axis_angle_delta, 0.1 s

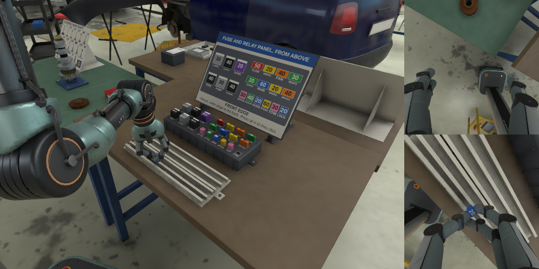R 313 -321 916, 16 -8 -98, 50 -85 15, 0, tips 0 -9 143, 12 11 147, -12 -5 140. L 515 361 1083, 0 0 -100, 0 -100 0, 126, tips 0 75 145, 12 -74 147, -12 -74 147. Base. Camera -226 -625 1442, 78 23 -59, 29 -96 1

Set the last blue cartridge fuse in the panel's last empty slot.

right position: 0.9 -2.1 4.0; thumb: 0.0 2.3 -1.3; index: 0.0 -2.8 -1.5; middle: 0.0 -0.7 -0.3
left position: -0.1 0.0 0.0; rotation: 0.19 -0.98 -0.01 0.1
base: 0.0 0.0 0.0
